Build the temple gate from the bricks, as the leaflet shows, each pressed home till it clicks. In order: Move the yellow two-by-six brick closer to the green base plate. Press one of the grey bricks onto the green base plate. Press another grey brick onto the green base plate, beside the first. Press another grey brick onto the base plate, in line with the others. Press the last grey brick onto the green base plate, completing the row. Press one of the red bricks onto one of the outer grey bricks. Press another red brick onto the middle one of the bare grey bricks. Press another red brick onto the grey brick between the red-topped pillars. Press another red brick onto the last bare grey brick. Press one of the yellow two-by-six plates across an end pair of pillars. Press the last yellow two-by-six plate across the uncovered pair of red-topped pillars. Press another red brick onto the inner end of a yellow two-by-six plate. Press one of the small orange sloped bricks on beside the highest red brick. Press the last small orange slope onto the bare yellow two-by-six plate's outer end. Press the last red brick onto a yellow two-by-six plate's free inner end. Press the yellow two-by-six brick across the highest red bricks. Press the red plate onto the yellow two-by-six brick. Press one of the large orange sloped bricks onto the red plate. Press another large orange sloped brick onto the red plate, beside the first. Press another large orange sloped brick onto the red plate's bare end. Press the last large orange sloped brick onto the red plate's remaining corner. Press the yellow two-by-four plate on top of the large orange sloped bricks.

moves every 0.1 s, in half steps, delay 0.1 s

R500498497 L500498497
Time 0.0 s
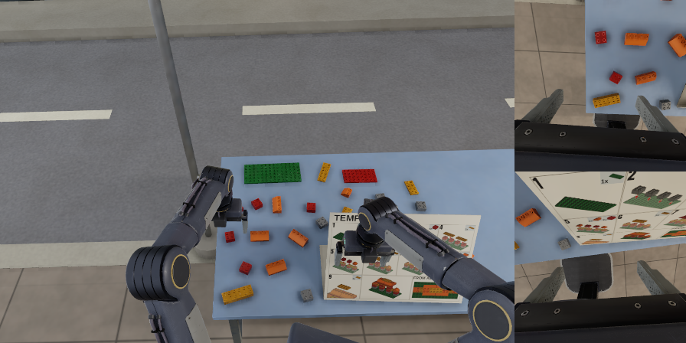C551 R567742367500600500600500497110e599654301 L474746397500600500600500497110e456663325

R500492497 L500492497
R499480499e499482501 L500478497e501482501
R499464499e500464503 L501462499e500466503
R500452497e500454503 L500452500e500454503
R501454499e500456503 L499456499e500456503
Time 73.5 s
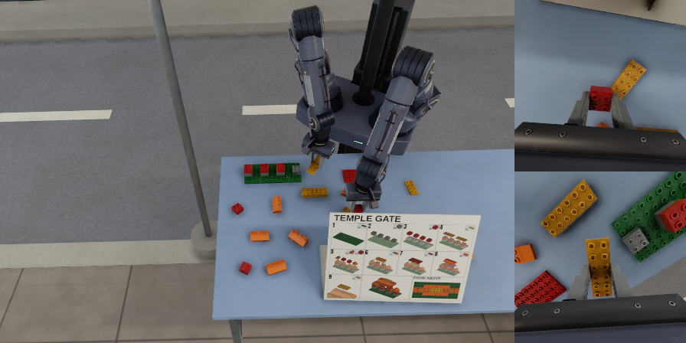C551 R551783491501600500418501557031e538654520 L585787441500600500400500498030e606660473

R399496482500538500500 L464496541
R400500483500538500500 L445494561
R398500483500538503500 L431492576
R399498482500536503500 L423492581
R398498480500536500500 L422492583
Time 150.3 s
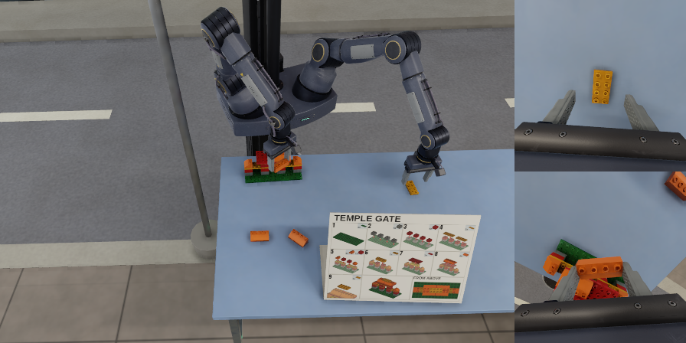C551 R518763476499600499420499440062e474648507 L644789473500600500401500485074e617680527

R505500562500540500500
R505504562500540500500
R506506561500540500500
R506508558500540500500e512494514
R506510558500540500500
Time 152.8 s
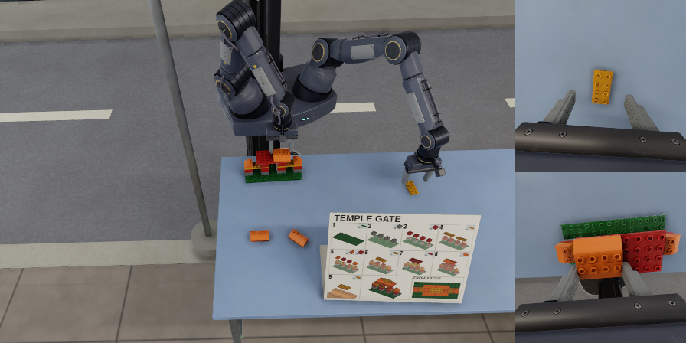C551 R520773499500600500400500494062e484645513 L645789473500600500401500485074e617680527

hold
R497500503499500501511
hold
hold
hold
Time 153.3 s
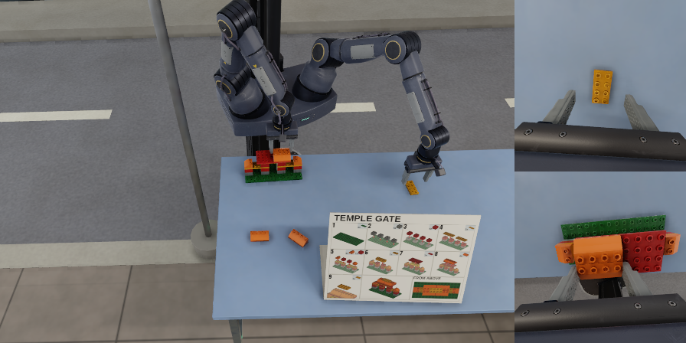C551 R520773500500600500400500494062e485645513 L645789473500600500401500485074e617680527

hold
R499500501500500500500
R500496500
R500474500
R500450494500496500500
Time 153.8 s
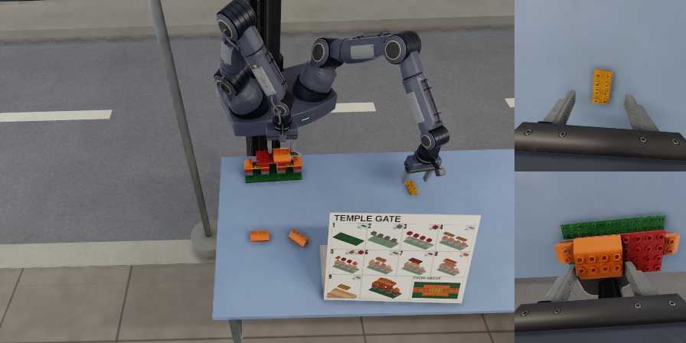C551 R520772500500600500400500494073e485645513 L645789473500600500401500485074e617680527

R503446465500486500500
R509464429500478500500
R514492403500472500500
R517516395500470500500
R517530395500470500500
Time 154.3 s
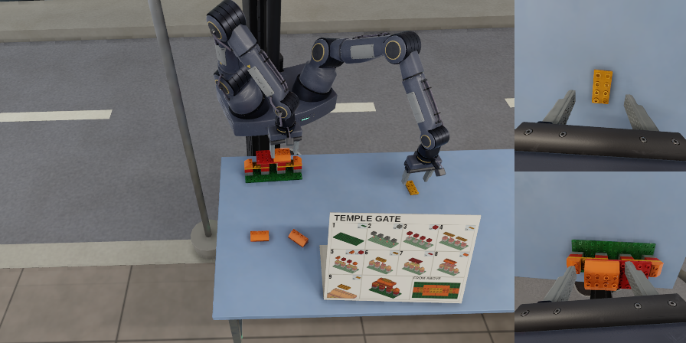C551 R523764484500600500403500477073e478645512 L645789473500600500401500485074e617680527

R515536393500470500500
R515538396499472499500
R517538398499472499500
R517540395497470500500
R515540396497470500500
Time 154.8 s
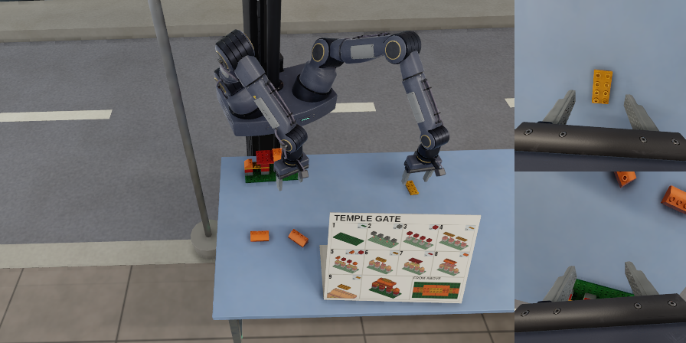C551 R527774456500600501412500453073e484658493 L645789473500600500401500485074e617680528

R517540395499470499500
R517540395499470499500
R515540396499470499500
R516538402499472499500
R513530419500478500500
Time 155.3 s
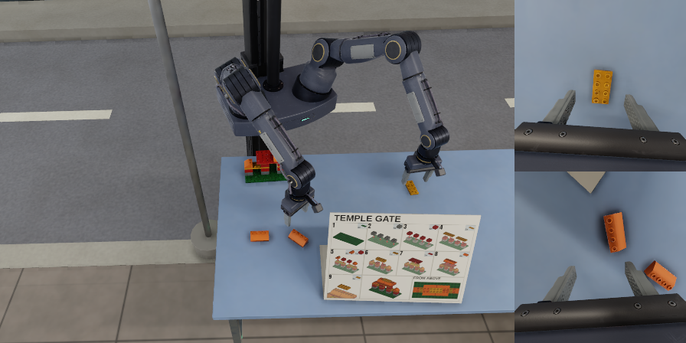C551 R531784429500600500428500431073e488678478 L645789473500600500401500485074e617680528

R511522439499482501500
R505512466497490500500
hold
R500498500
hold
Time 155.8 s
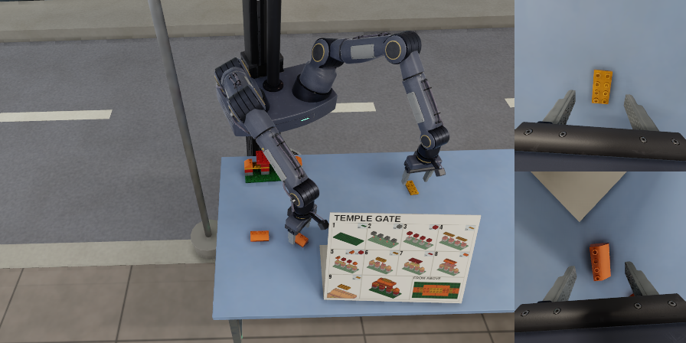C551 R533789418500600500435500424073e491690472 L644789473500600500401500485074e617680528

R499502501500500500472
R496518502
R496534502
R496538502
R497528500
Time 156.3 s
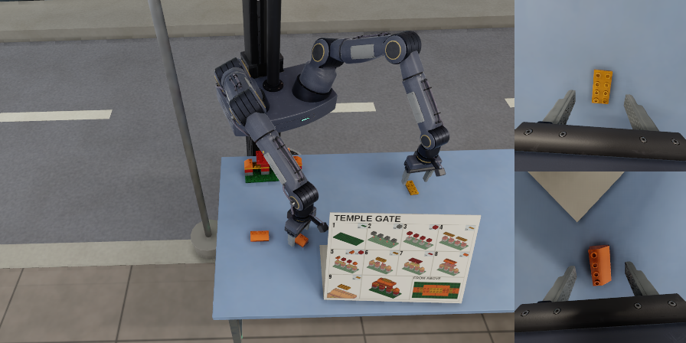C551 R533793418500600500435500424071e492693471 L644789473500600500401500485074e617680528

R499518501
hold
hold
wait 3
R499498501500500500460 L499498501500500500472
R499498501500500500460
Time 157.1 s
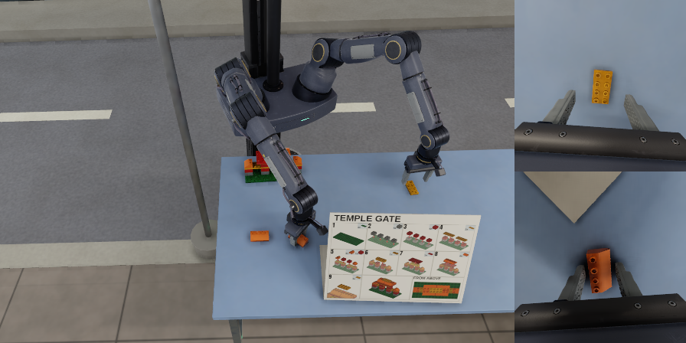C551 R533797418500600500435500424045e492695471 L644789473500600500401500485074e617680528

R499498501500500500460
R497498503499500499463
hold
hold
R499488501500504500500 L497498500
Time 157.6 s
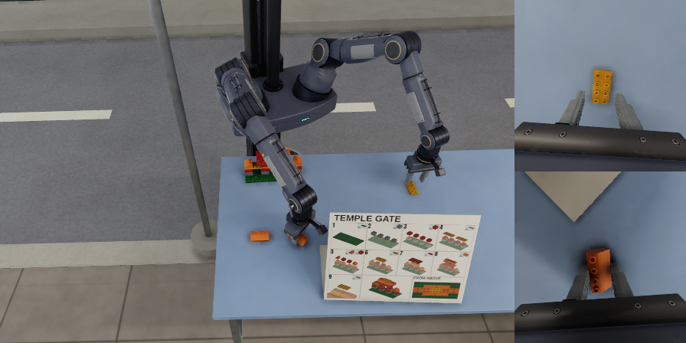C551 R532797418500600500435500424030e492695471 L644789473500600500401500485046e617680528

R499466504500510500500 L496496496
R496452513500520500500 L496496496
R489452526500530500500
R487458537500538500500
R484464543500540500500e486452520
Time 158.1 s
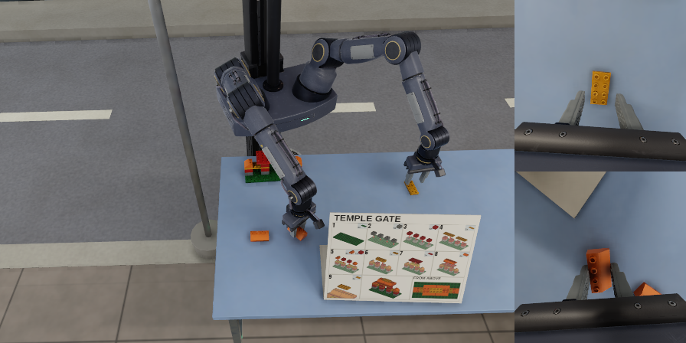C551 R531788422500600499423500436030e491687473 L644788472500600500401500485046e617680527

R484472546501540501500
R483472547501540501500
R482474549500540500500
R482476549500540500500
R480476550500540500500
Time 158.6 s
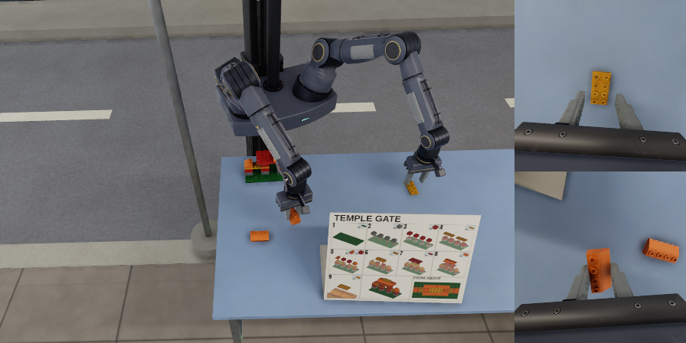C551 R527781433500600499405499467030e488674480 L644788472500600500401500485046e617680527

R482476549501540499500
R482476549501540499500
R482478549500540500500
R483478550500540500500
R482476551500540500500
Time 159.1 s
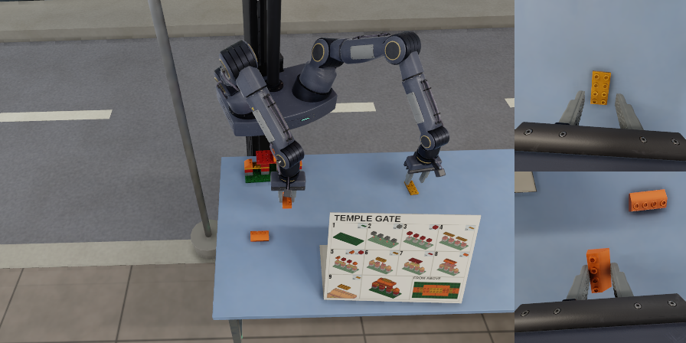C551 R523775446500600499400500503030e486663489 L644788472500600500401500485046e617680527

R482476549501540501500
R482478549501540501500
R482478549500540500500
R480478550500540500500
R480478550500540500500
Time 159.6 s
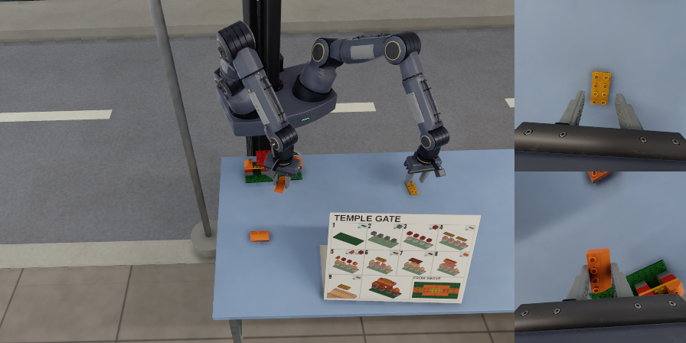C551 R518769458500600499408500538030e485654499 L644788472500600500401500485046e617680527

R482480551500540500500
R483482550500538500500
R482484551500540500500
R480486550500540500500
R479488552500540500500
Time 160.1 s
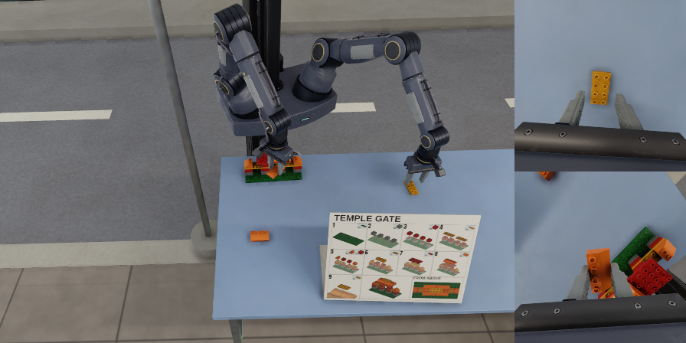C551 R514765471500600499427500569030e482647509 L644788472500600500401500485046e617680527

R480490553501540501500
R480492553503540500500
R480494553500540500500
R480498553500540500500
R479500554500540500500
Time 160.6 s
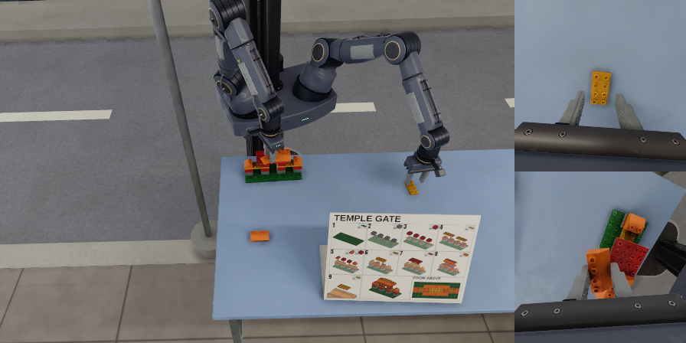C551 R509763484500600500456500590030e478642519 L644788472500600500401500485046e617680527

R480504553500540500500
R482508551500540500500
R482512551500540500500
R486510539500528500500e495498509
R492506520500514500500
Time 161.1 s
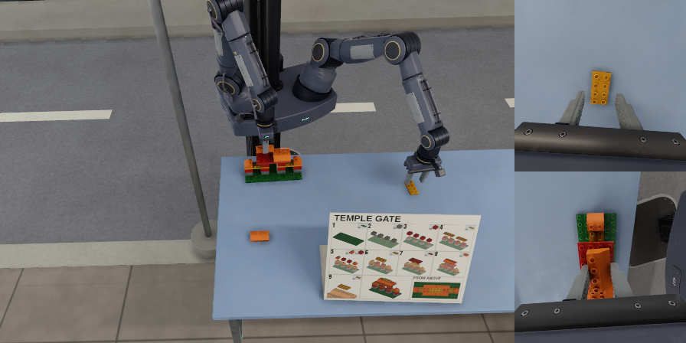C551 R504765497500600500490500600030e476640526 L644788472500600500401500485046e617680527

hold
hold
R499498501
R499502501 L499510501
R499512501 L499530501
R499520501 L500542500
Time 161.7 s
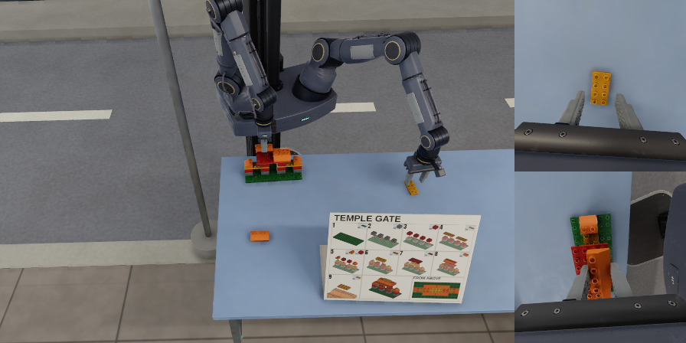C551 R504766498500600500494500600030e476640526 L644789472500600500401500485046e617681527

R500522500 L500538500
R501520501 L499526501
R500516503
R499516501
R499520501
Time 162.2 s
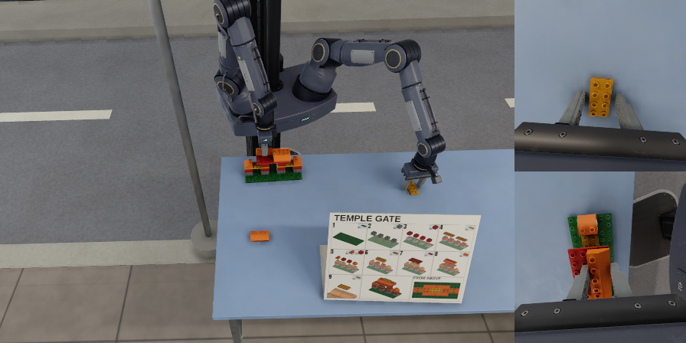C551 R504771498500600500494500600030e482641522 L644797472500600500401500485046e618686524

R499522501
R499528501
R499520501
R499508501
R499502501 L499498499
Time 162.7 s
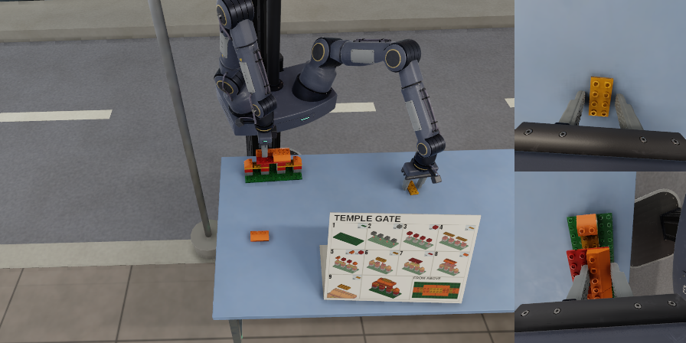C551 R504773498500600500494500600030e484642520 L644797472500600500401500485046e618686524

R499500501
hold
hold
hold
R499500501500500500511 L499498501500500500460
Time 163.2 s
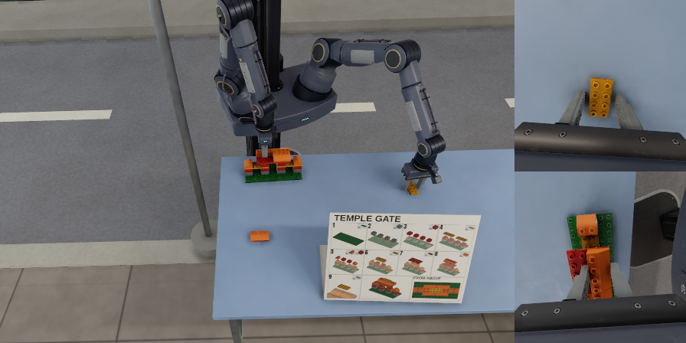C551 R504773498500600500494500600030e484642521 L644797472500600500401500485046e618686524

L499498501500500500460
L499498501500500500460
hold
L499498501500500500460
R499500501
R499488501 L496486502500504500500
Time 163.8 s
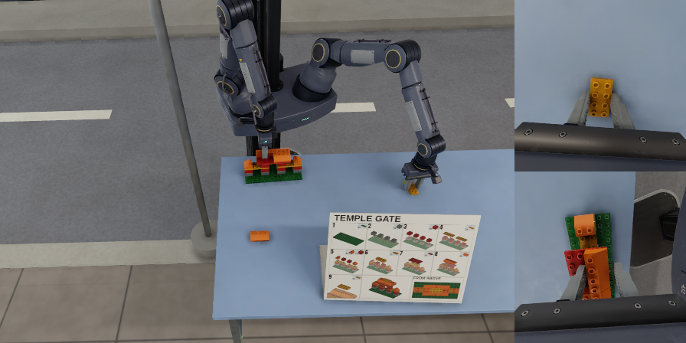C551 R504773498500600500494500600041e484642521 L644797472500600500401500485031e618686524

R499464501 L489462503500508500500
R498448484 L466444507499516499500
R494450453500502500500 L430444513499528499500
R492470424 L401458517500536500500
R493500405500502500500 L390470517501538501500
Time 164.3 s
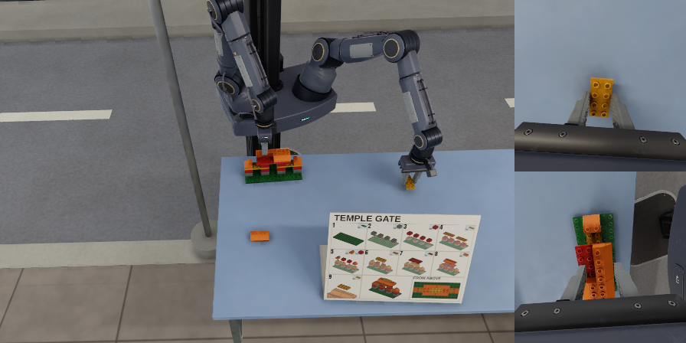C551 R504763492500600500494500600041e476640524 L634787474501600499400501501031e612674529

R493522400500502500500 L386476519501540501500
R491532398 L385478520500540500500
R491536401 L383478522500540500500
R491540401499502499500 L383478522501540501500
R493540403 L387478520501538501500
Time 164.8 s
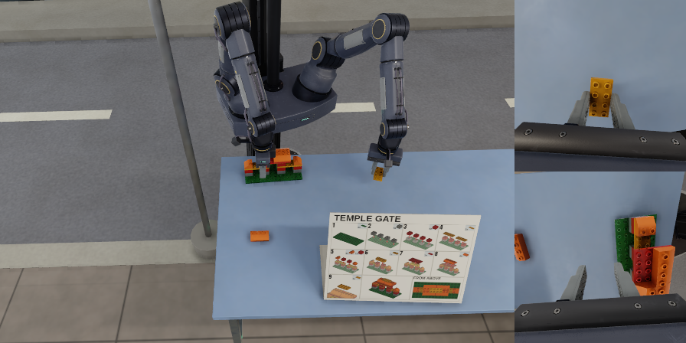C551 R502769468499600501495499600041e483647510 L608782478501600499405501532031e603665531

R493540400 L387478520500538500500
R493540403 L400482518500534500500
R493542403497502500500 L417484515500528500500
R494540404 L445490512501518501500
R496540405500502500500 L475496506501510501500
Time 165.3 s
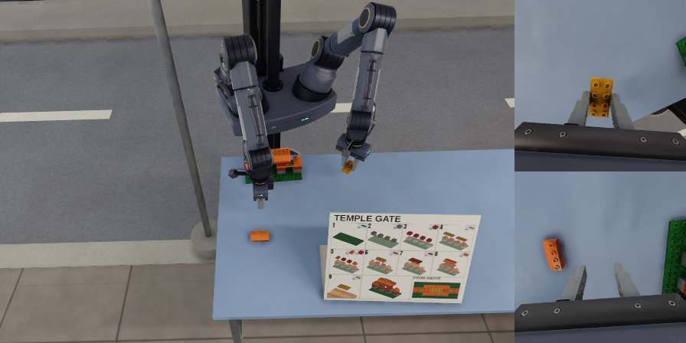C551 R500780443500600501497499600041e487661491 L581777483501600500420501560031e593658532

R495534418500502500500
R495528435 L501498501
R497516456
R499508480 L500498503
hold
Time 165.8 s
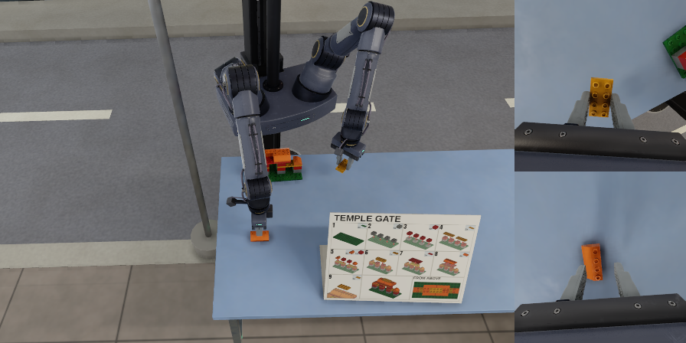C551 R499788423500600501498499600041e488676479 L578776483500600500423500564031e592658533

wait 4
L501500501
hold
hold
hold
R501508501500500500482
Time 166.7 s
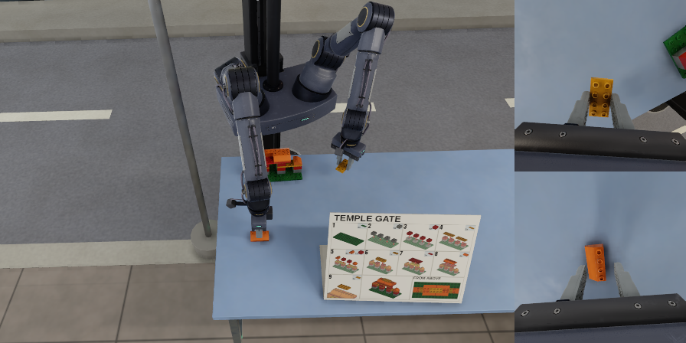C551 R499789422500600501498499600041e489676479 L578777483500600500423500563031e592658532

R503516503
R503520503
R500514503499502499500
hold
hold
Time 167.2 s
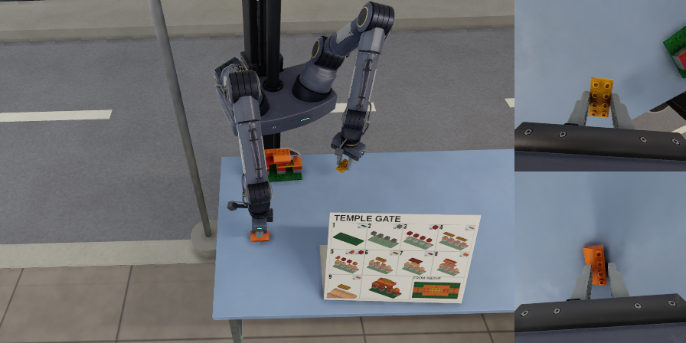C551 R499793423500600501499499600023e489678477 L578777483500600500423500563031e592658532

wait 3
R500500500500500500477
hold
hold
R500498503
hold
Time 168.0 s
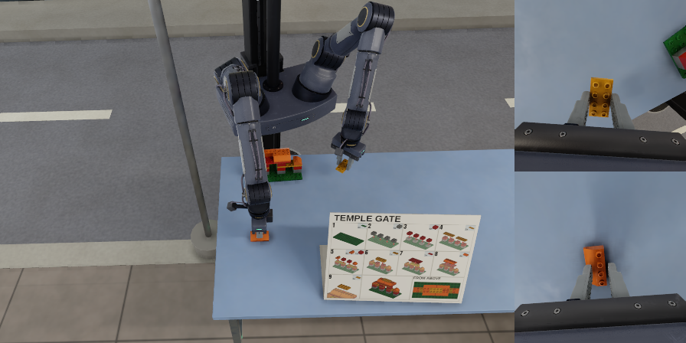C551 R499793422500600500499500600022e489679477 L578777483500600500423500563031e592658532

hold
hold
hold
R499484504
R500462508e490476513
R502440527499498501500e490454529
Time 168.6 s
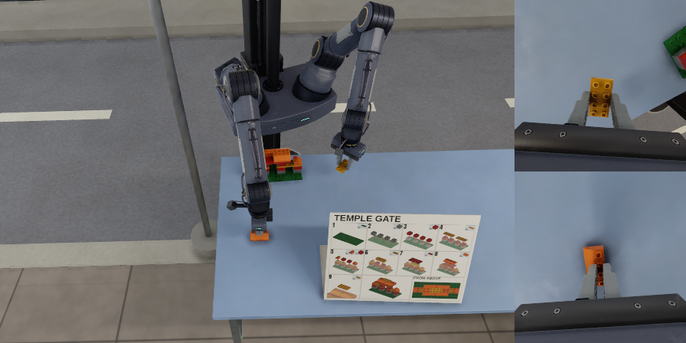C551 R499791423500600500499500600008e489678478 L578777483500600500423500563031e592658532

R506432555
R507434580500498500500
R507440595 L500498503
R506446602501498501500
R507448603501498501500
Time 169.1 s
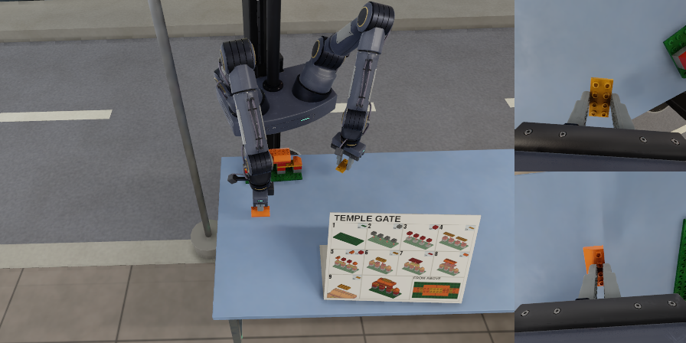C551 R501775440500600499498501600008e486661490 L578777483500600500423500563031e592658532

R507452603
R507456603503498500500
R507460609
R506464610500498500500
R507474609500498500500
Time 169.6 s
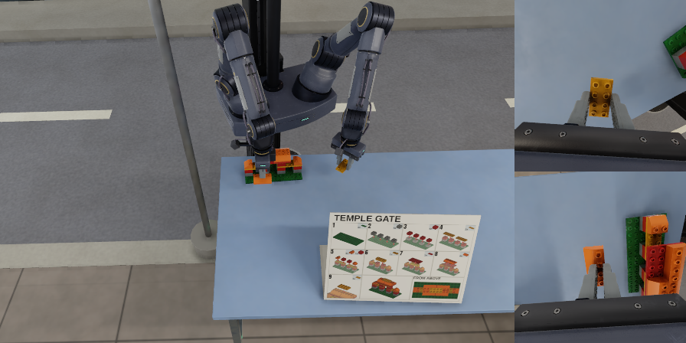C551 R502764467500600500496500600008e481646510 L578777483500600500423500563031e592658532

R509484607
R507492597501498501500
R504500581
R503504552
R502502527
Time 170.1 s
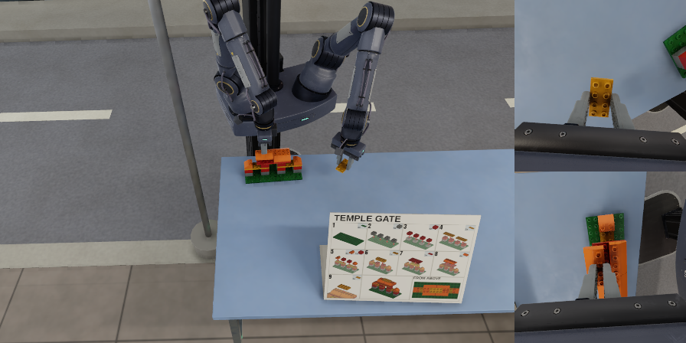C551 R504761490500600500494500600008e474640526 L578777483500600500423500563031e592658532

hold
hold
hold
R500508497500498500500
R501520496500496500500
R501524499
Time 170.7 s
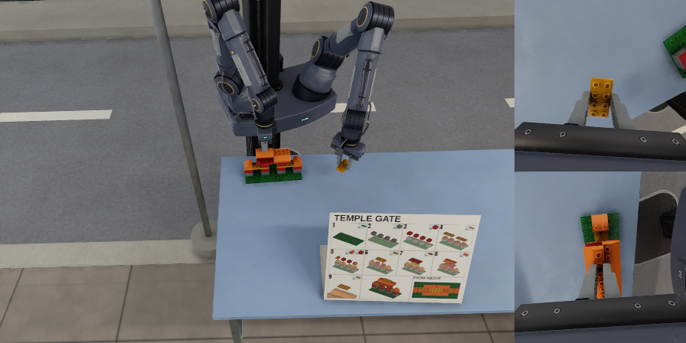C551 R504762492500600500494500600008e474640526 L578777483500600500423500563031e592658532

R503522503
R502516504
R500512503
R499506501
hold
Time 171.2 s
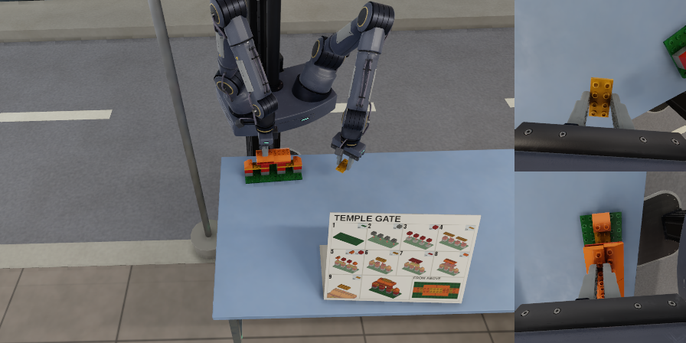C551 R505767492500600500493500600008e479641522 L578777483500600500423500563031e592658532

R500500503
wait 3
R500498503500500500510
R500498503500500500507
hold
R500500500
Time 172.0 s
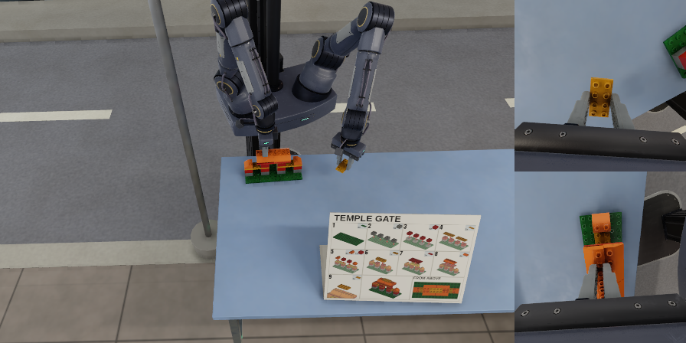C551 R505768492500600500493500600013e480641522 L578777483500600500423500563031e592658532

hold
hold
R500494503
R500488503
R500488494
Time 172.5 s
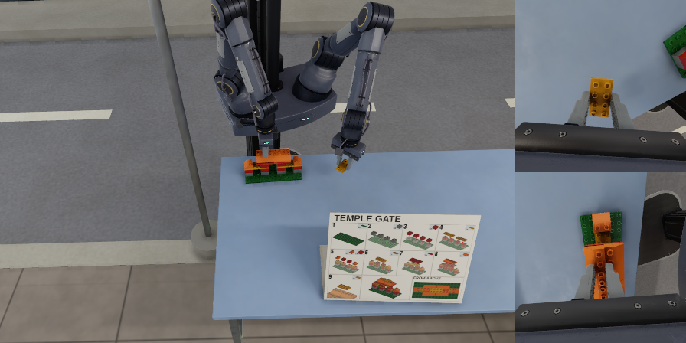C551 R505767492500600500493500600015e480641522 L578777483500600500423500563031e592658532

R499494477
R501498476
R501500487
hold
hold
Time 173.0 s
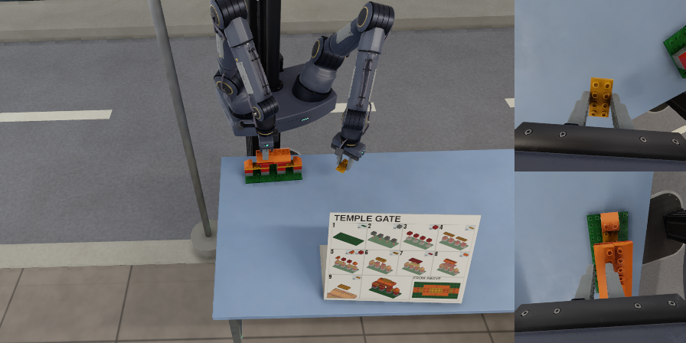C551 R505766488500600500492499600015e479642521 L578777483500600500423500563031e592658532

R499498501
R499498501499500499485
hold
hold
hold
hold
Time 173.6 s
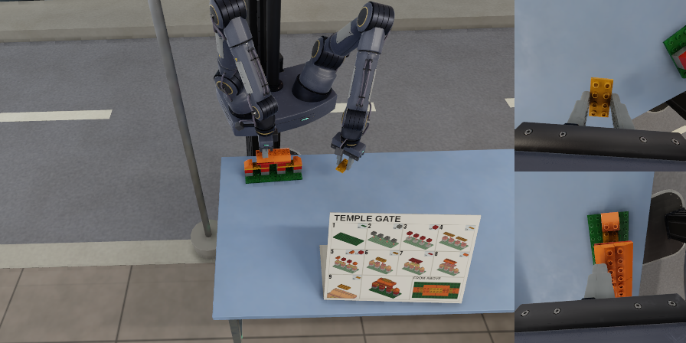C551 R505766488500600500492500600000e479641521 L578777483500600500423500563031e592658532

hold
R500502503
R500510503
R500518503
R500524503
R500524503
R500530503
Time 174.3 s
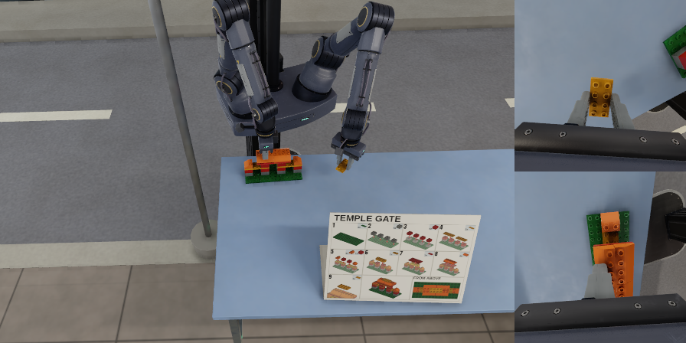C551 R505769488500600500492500600000e481642519 L578777483500600500423500563031e592658532

R500522503
R500508503
R499496501
R499482501
R499478501
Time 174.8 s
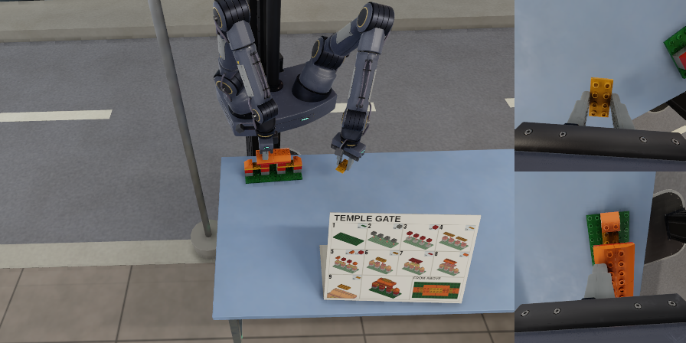C551 R505769488500600500492500600000e481643519 L578777483500600500423500563031e592659532

R500484503
hold
hold
hold
R505496477500500500540 L478490506499508499500
